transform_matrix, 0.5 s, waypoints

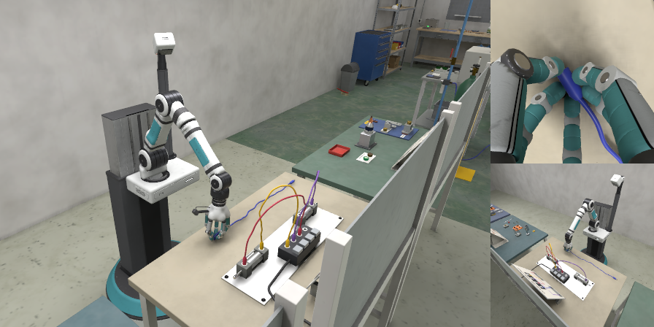R 546 -64 21, 1 -14 -99, -10 99 -14, 28, tips 0 -27 147, 13 -4 148, 11 15 147, -12 16 148, -15 -4 148. Base. Camera 1399 -951 1009, -55 69 -46, 77 64 3
matrix: -0.995 -0.096 0.012 0.546 -0.097 0.985 -0.140 -0.064 0.001 -0.140 -0.990 0.021; gripper: 0.028; thumb: 0.000 -0.027 0.147; index: 0.013 -0.004 0.148; middle: 0.011 0.015 0.147; ring: -0.012 0.016 0.148; little: -0.015 -0.004 0.148
base: 0.000 0.000 0.000

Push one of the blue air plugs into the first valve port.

matrix: -0.995 -0.096 0.011 0.546 -0.097 0.983 -0.158 -0.063 0.004 -0.159 -0.987 0.045; gripper: 0.003; thumb: 0.000 -0.006 0.136; index: -0.013 0.004 0.127; middle: -0.007 -0.010 0.128; ring: 0.005 -0.007 0.129; little: 0.015 0.005 0.126
